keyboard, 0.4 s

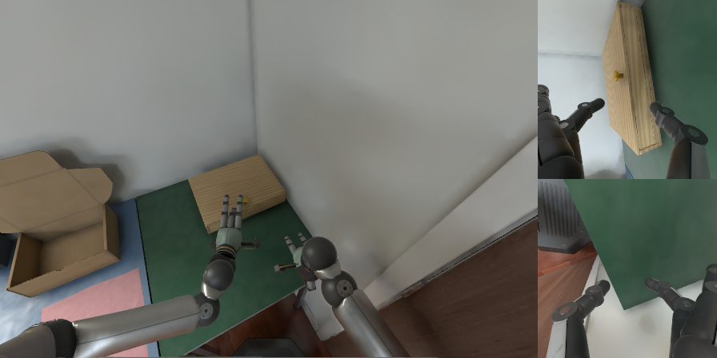R 107 722 251, -3 98 20, -25 -20 95, 50, tips 0 -35 145, 23 103 129, 0 33 146, -23 102 129. L -115 693 403, 5 41 91, -1 91 -41, 65, tips 0 42 145, 23 -102 129, 0 -41 147, -23 -101 131. Base. Head 0 49. Camera 791, 0 76 65, 100 0 0

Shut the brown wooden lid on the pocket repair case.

R> x1 L> d4 r45 s38 k5
